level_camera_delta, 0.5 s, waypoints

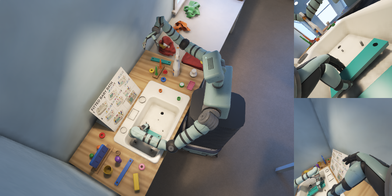R -59 1136 1027, 10 47 -87, -99 0 -11, 81, tips 12 -9 103, 18 88 104, 3 89 106. L -123 1574 534, 9 100 -4, -51 1 -86, 31, tips 12 -15 105, 17 -59 106, 4 -59 105. Base. Camera 1597, -7 88 47, 100 8 0

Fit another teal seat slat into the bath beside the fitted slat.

R500500500500500500500t500500500i500501500m500500500 L500512500500500500485t501483496i499510498m500506498 B500500500
